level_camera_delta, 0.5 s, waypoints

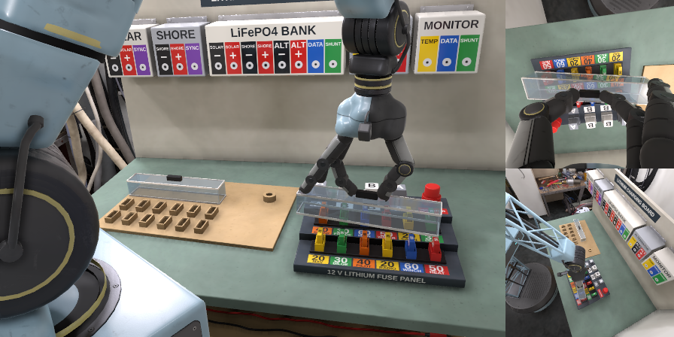R 185 369 711, 0 100 0, -92 -1 39, 34, tips 0 -30 175, 30 107 171, 0 27 177, -30 95 177. Camera 527, -3 41 91, 100 6 0

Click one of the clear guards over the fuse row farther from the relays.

R517519486500483500486t500513496i500500500m500480494r500500500
